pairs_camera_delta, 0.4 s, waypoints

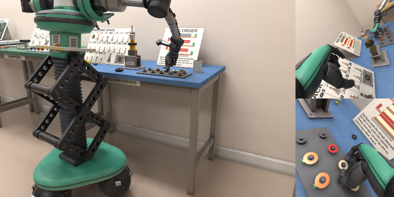R 120 -175 1507, -13 95 29, -5 -30 95, 13, tips 18 26 107, 18 65 108, 6 44 69, -10 40 61, -21 40 56. L -323 -530 1739, 43 88 21, -89 38 24, 47, tips 15 -4 125, 15 -90 125, 7 -43 74, -10 -40 66, -22 -39 60. Base. Camera 1049, -1 -95 -30

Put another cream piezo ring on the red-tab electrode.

R: position x=-1 y=-12 z=-3 grip=-13 thumb thumb_x=+0 thumb_y=+3 thumb_z=-1 index index_x=+1 index_y=-4 index_z=-1 middle middle_x=+0 middle_y=+0 middle_z=-4 ring ring_x=+0 ring_y=+1 ring_z=-3 little little_x=+0 little_y=+1 little_z=-3 | L: position x=+0 y=+0 z=+0 grip=+1 thumb thumb_x=+0 thumb_y=+0 thumb_z=+0 index index_x=+0 index_y=+0 index_z=+0 middle middle_x=+0 middle_y=+0 middle_z=+0 ring ring_x=+0 ring_y=+0 ring_z=+0 little little_x=+1 little_y=+0 little_z=-1 | base forward=+0 left=+0 turn_left=+0.0
